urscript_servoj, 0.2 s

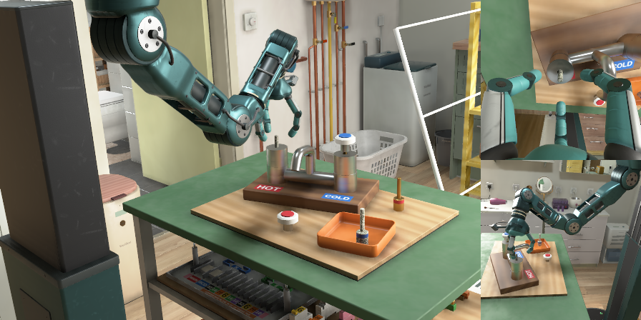R joints -10 42 87 33 -102 139, 579 145 184, -1 0 -100, -41 -91 1, 72, tips 0 -44 153, 39 22 153, -38 22 152. Torso joints 757. Base. Camera -512 -925 631, 63 70 -32, 73 -68 -6
servoj([-0.1695, 0.7291, 1.5150, 0.5774, -1.7817, 2.4233])
rq_move(131)
set_thumb([0.000, -0.044, 0.153])
set_index([0.039, 0.022, 0.153])
set_middle([-0.038, 0.022, 0.152])
set_torso([0.757])
set_base([0.000, 0.000, 0.0000])

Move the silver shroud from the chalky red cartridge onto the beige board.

servoj([-0.1646, 0.7059, 1.4073, 0.6043, -1.6988, 2.2828])
rq_move(132)
set_index([0.038, 0.023, 0.153])
set_base([0.000, 0.000, -0.0003])
